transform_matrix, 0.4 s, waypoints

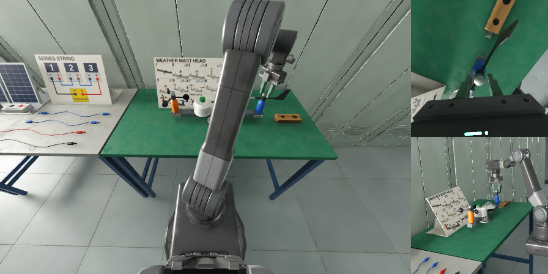R 535 -309 193, 0 0 -100, -87 -49 0, 37. Base. Head 0 50. Camera -91 -1 588, 64 0 -77, 0 -100 0
matrix: 0.495 -0.869 -0.004 0.535 -0.869 -0.495 0.001 -0.309 -0.002 0.003 -1.000 0.193; gripper: 0.037
base: 0.000 0.000 0.000
head: 0.000 0.871

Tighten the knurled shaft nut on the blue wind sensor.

matrix: 0.996 -0.091 -0.004 0.534 -0.091 -0.996 -0.001 -0.309 -0.004 0.001 -1.000 0.194
